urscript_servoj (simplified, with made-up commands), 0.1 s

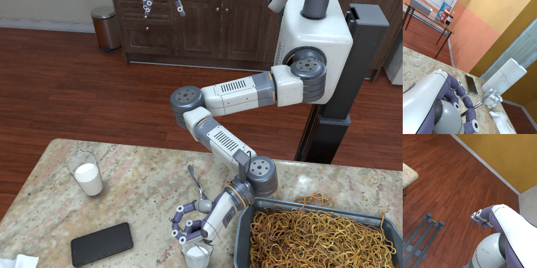R joints 119 17 -80 92 -97 98 -106, 520 6 348, 0 0 -100, 100 0 0, 96, tips 15 -12 123, 21 106 124, 4 106 125, -13 107 122, -28 104 102. L joints 79 11 91 123 -4 -91 -3, 371 676 208, 96 9 -28, 10 -100 0, 0, tips 18 -36 106, 19 -52 107, 6 -45 63, -10 -43 56, -22 -42 51. Torso joints 696. Camera 264 971 811, 10 -68 -73, -99 -14 0
right: servoj([2.0856, 0.3039, -1.3894, 1.6078, -1.6909, 1.7155, -1.8580])
right: rq_move(0)
right: set_thumb([0.015, -0.012, 0.123])
right: set_index([0.021, 0.106, 0.124])
right: set_middle([0.004, 0.106, 0.125])
right: set_ring([-0.013, 0.107, 0.122])
right: set_little([-0.028, 0.104, 0.102])
left: servoj([1.3745, 0.1874, 1.5849, 2.1452, -0.0718, -1.5914, -0.0502])
left: rq_move(255)
left: set_thumb([0.018, -0.036, 0.106])
left: set_index([0.019, -0.052, 0.107])
left: set_middle([0.006, -0.045, 0.063])
left: set_ring([-0.010, -0.043, 0.056])
left: set_little([-0.022, -0.042, 0.051])
set_torso([0.696])

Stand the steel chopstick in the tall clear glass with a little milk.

left: servoj([1.3676, 0.1858, 1.5966, 2.1421, -0.0625, -1.5871, -0.0553])
left: set_thumb([0.019, -0.047, 0.101])
left: set_index([0.022, -0.041, 0.100])
left: set_ring([-0.011, -0.044, 0.055])
